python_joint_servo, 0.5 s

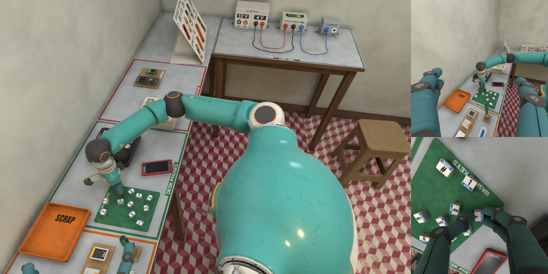R joints 100 33 -66 80 -99 93 -75, 536 -15 23, -1 0 -100, 78 -62 -1, 13, tips 0 -16 146, 12 14 147, -12 14 147. L joints 42 63 63 129 -60 87 -91, 326 286 421, 57 -81 -17, -82 -55 -14, 126, tips 0 75 145, 12 -74 147, -12 -74 147. Torso joints 412. Base. Camera 103 334 879, 18 -61 -77, -96 -29 0
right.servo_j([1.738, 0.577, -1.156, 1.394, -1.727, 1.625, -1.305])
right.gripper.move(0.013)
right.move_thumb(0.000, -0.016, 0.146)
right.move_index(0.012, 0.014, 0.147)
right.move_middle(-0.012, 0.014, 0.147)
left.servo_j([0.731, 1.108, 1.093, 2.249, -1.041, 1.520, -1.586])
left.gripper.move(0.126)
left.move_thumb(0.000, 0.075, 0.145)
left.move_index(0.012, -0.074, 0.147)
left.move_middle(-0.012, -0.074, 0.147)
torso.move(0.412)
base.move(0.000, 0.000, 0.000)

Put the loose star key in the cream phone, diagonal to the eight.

right.servo_j([1.759, 0.762, -1.071, 1.554, -1.639, 1.722, -0.989])
right.gripper.move(0.000)
right.move_thumb(0.000, -0.009, 0.144)
right.move_index(0.012, 0.009, 0.146)
right.move_middle(-0.012, 0.011, 0.146)
